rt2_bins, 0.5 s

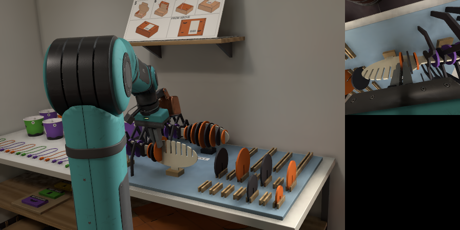R 569 271 118, 25 1 -97, -3 100 0, 4. Camera -346 -433 475, 80 56 -22, 56 -83 -6

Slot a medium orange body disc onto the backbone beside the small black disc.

0 128 127 124 128 128 128 255
